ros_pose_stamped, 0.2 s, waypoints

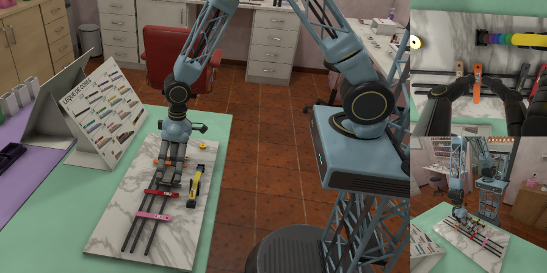R 626 36 51, 0 0 -100, 0 100 0, 12, tips 0 -19 176, 30 124 157, 0 16 178, -30 124 157. Camera 421 944 778, 10 -82 -56, -99 -15 5
pose: {position: {x: 0.6259, y: 0.0357, z: 0.0509}, orientation: {x: 0.001, y: 1.000, z: 0.001, w: 0.001}}
gripper: {position: 0.0118}
thumb: {thumb_x: 0.0000, thumb_y: -0.0190, thumb_z: 0.1756}
index: {index_x: 0.0303, index_y: 0.1244, index_z: 0.1570}
middle: {middle_x: 0.0000, middle_y: 0.0161, middle_z: 0.1781}
ring: {ring_x: -0.0303, ring_y: 0.1244, ring_z: 0.1568}

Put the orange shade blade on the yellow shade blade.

pose: {position: {x: 0.6259, y: 0.0357, z: 0.0449}, orientation: {x: 0.001, y: 1.000, z: 0.001, w: 0.001}}
gripper: {position: 0.0000}
thumb: {thumb_x: 0.0000, thumb_y: -0.0132, thumb_z: 0.1756}
index: {index_x: 0.0303, index_y: 0.1240, index_z: 0.1576}
middle: {middle_x: 0.0000, middle_y: 0.0084, middle_z: 0.1782}
ring: {ring_x: -0.0303, ring_y: 0.1237, ring_z: 0.1575}
